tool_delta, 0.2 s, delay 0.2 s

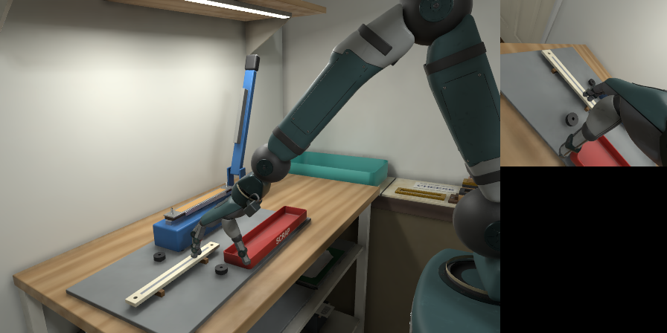R -77 381 692, 0 100 0, -93 0 37, 96, tips 15 -12 123, 24 106 124, 6 106 125. Base. Camera 435, -1 26 97, 100 4 0

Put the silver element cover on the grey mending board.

R464527476487498505471t500520501i500478501m500480500 B500500500
